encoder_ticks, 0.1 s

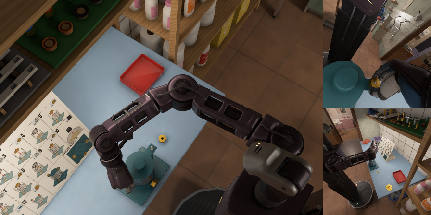R joints 89 1 -94 74 127 -81 -85, 391 133 170, 0 0 -100, -89 45 1, 20, tips 12 21 104, 19 54 106, 4 54 106, -8 36 47, -18 35 43. Torso joints 684. Base. Camera 160 277 1305, 24 -33 -91, -81 -59 1
3056,2063,982,2890,3493,1125,1080,20,12,21,104,19,54,106,4,54,106,-8,36,47,-18,35,43,684,0,0,2048

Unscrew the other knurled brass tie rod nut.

3073,2072,951,2908,3509,1166,1101,6,12,23,104,19,53,106,4,53,106,-8,36,47,-18,35,43,688,0,0,2048
